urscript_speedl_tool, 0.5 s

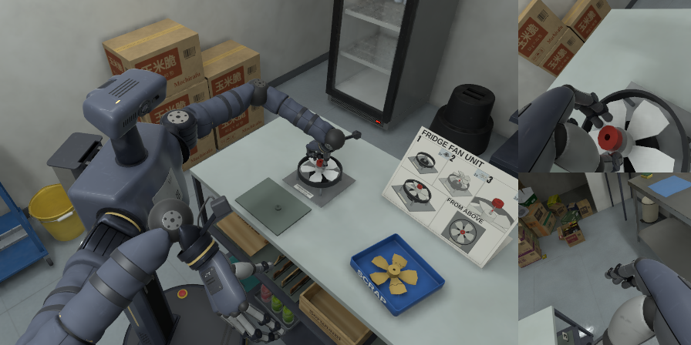R 0 642 353, 73 66 18, 10 16 -98, 96, tips 15 -12 123, 21 106 124, 4 106 125, -13 107 122, -28 104 102. L 198 1055 1153, 0 100 0, 35 0 -94, 40, tips 15 -19 125, 24 -74 125, 6 -74 125, -10 -40 66, -21 -39 60. Base. Camera 1961, -3 69 72, 100 4 0

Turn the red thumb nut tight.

speedl(in_tool([0.000, 0.000, 0.000, 0.00, 0.00, 0.00]), a=5) # right
rq_move(0) # right
set_thumb([0.000, 0.000, 0.000]) # right
set_index([0.000, 0.000, 0.000]) # right
set_middle([0.000, 0.000, 0.000]) # right
set_ring([0.000, 0.000, 0.000]) # right
set_little([0.000, 0.000, 0.000]) # right
speedl(in_tool([0.003, 0.002, 0.000, -0.02, -0.01, 0.02]), a=5) # left
rq_move(179) # left
set_thumb([0.000, -0.011, 0.000]) # left
set_index([0.000, 0.014, 0.000]) # left
set_middle([0.000, 0.010, 0.000]) # left
set_ring([0.000, 0.000, 0.000]) # left
set_little([0.000, 0.000, 0.000]) # left
set_base([0.000, 0.000, 0.000])
